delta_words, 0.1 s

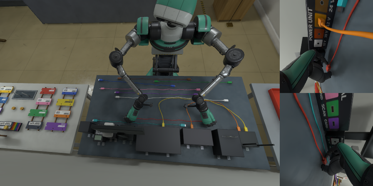R -175 926 221, -70 72 5, -7 0 -100, 14, tips 15 26 124, 15 67 125, 6 43 74, -10 41 66, -21 39 60. L 425 927 183, 69 72 -4, 6 0 100, 15, tips 14 -26 124, 15 -68 125, 6 -43 74, -10 -40 66, -21 -39 60. Base. Camera 939, -8 91 41, 100 8 0

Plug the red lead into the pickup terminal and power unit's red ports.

R down 3 tipaway 0 open 1t500500500i500500500m500500500r500500499l499500499 L right 1 down 2 tipaway 0 close 1t500499500i500500500m500500500r500500499l500500500 B500500500
